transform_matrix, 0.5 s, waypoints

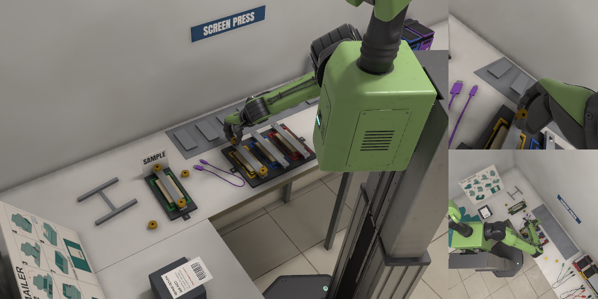R 292 -442 50, 0 1 -100, 54 -84 -1, 17, tips 13 30 124, 24 60 125, 6 64 125, -10 41 57. Base. Camera 350 705 1128, -1 -71 -70, -100 3 -1
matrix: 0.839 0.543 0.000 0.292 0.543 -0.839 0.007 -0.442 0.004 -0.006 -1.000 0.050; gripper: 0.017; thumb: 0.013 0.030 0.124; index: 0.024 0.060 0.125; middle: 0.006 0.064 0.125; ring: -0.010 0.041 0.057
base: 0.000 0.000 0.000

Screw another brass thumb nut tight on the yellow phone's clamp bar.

matrix: 0.929 0.371 -0.003 0.293 0.371 -0.929 0.019 -0.441 0.004 -0.018 -1.000 0.051; gripper: 0.002; thumb: 0.020 0.065 0.108; index: 0.021 0.045 0.119; middle: 0.005 0.046 0.117; ring: -0.010 0.043 0.056
